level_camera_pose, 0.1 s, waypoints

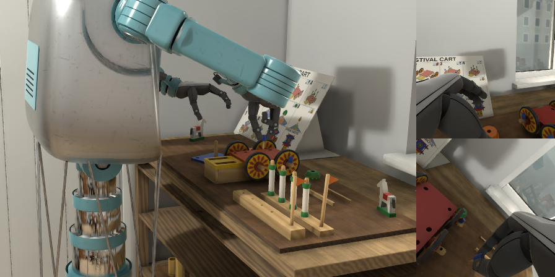R 153 385 1682, 2 100 -9, 96 0 28, 1, tips 15 34 124, 16 57 126, 7 45 63. L 23 384 2020, 52 65 -56, -85 34 -40, 89, tips 15 5 124, 21 -98 125, 4 -99 125. Base. Camera 1307, 0 23 97, 100 -2 0
R538596670502600491596500528001t500500500i500500500m500500500 L506596755552565444415534460089t500500500i500500500m500500500 B500500500

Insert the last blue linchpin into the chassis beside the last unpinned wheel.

R538604679503600492595500530000t502513496i503487496 L506596755551565444414534461089i500499500m500499500 B500499500
